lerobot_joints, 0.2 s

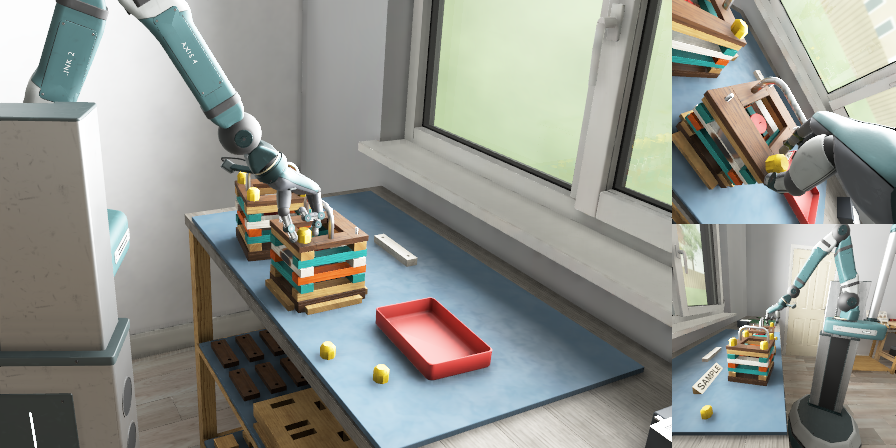R joints 75 12 138 -10 -22, 174 -426 177, -19 -14 -97, 53 -85 1, 19, tips 15 23 125, 15 70 125, 6 43 74. Torso joints 663. Base. Camera -1079 -396 714, 92 -7 -38, -6 -100 3
{"j1.pos": 75.3, "j2.pos": 12.4, "j3.pos": 137.6, "j4.pos": -9.9, "j5.pos": -21.8, "grip.pos": 20, "thumb_x.pos": 14.9, "thumb_y.pos": 22.9, "thumb_z.pos": 124.9, "index_x.pos": 15.3, "index_y.pos": 70.3, "index_z.pos": 125.4, "middle_x.pos": 6.1, "middle_y.pos": 43.3, "middle_z.pos": 74.3, "t1.pos": 662.7, "forward.pos": 0.0, "left.pos": 0.0, "turn_left.pos": 0.0}

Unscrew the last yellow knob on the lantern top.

{"j1.pos": 77.7, "j2.pos": 12.4, "j3.pos": 137.2, "j4.pos": -7.8, "j5.pos": 5.1, "grip.pos": 18, "thumb_x.pos": 14.8, "thumb_y.pos": 26.5, "thumb_z.pos": 124.8, "index_x.pos": 15.3, "index_y.pos": 67.1, "index_z.pos": 125.3, "middle_x.pos": 6.1, "middle_y.pos": 43.3, "middle_z.pos": 74.4, "t1.pos": 662.7, "forward.pos": 0.0, "left.pos": 0.0, "turn_left.pos": 0.0}
